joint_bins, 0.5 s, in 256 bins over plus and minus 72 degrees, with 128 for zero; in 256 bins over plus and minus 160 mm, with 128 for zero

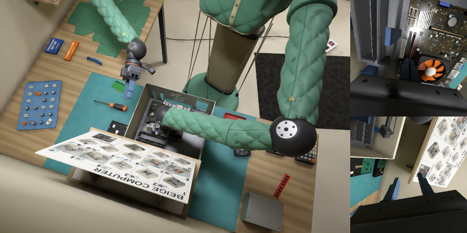R joints 45 56 -73 130 -13 -45 -44, 694 -124 298, 86 44 -26, -4 56 83, 47. L joints 86 25 -126 103 75 -55 14, 658 49 51, 0 0 -100, -94 -34 -1, 2. Torso joints 916. Base. Camera 901 297 1138, -28 -23 -93, -60 80 -1

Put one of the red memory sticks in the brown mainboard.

128 128 128 128 128 128 128 108 129 128 128 129 128 128 128 1 128 128 128 128
